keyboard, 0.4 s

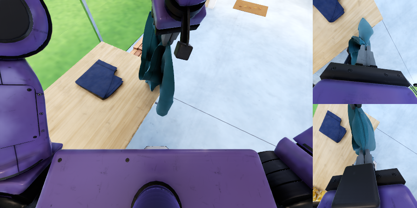R 31 217 312, -11 87 47, 97 1 22, 6. L 1 200 441, -3 99 12, 97 0 23, 4. Base. Head 0 64. Camera 733, 0 90 44, 100 0 0

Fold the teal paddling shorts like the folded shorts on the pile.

R> a1 q1 x2 L> z2 B -98 0 0.0
